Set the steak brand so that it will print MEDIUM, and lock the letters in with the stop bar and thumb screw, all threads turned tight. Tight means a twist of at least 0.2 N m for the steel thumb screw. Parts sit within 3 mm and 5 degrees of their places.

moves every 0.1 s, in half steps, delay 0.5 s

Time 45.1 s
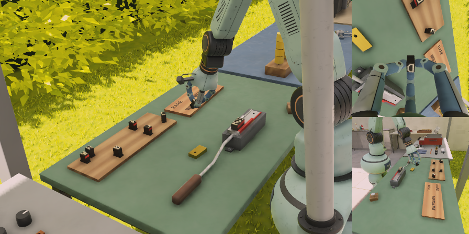C528 R514649563476591534523472593016t500484646i515509646m487508645e555522498

R596518518466550494500t500513494i485488491m510493494
R591522516472546495500
R579528513477538497500
R559534509486530498500
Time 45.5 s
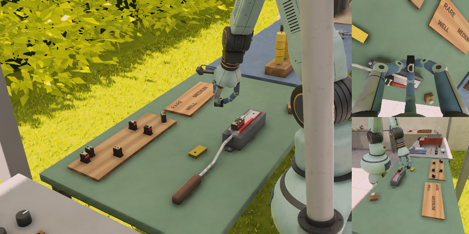C528 R534650566485595528560487579016t500484646i515509646m487508645e561521499

R536536506492522499500
R519524501
hold
Ri486487490
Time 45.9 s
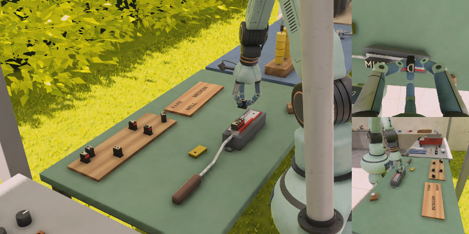C528 R554655569493599509584501554016t500484646i515509646m487507645e565524508

hold
R499500502500500500500
R497502503496500498500
R496504505494500498500
